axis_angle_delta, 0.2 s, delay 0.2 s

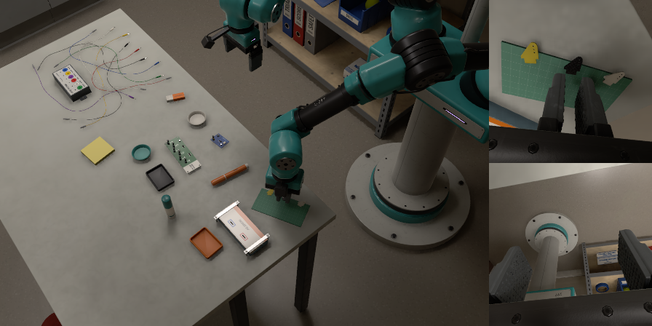R 625 -311 277, 0 0 -100, 0 -100 0, 94. L 744 -7 39, 4 3 -100, -56 83 1, 15. Camera 1270 551 1280, -34 -47 -82, -77 64 -5

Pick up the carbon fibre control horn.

left position: 0.6 0.3 -1.0
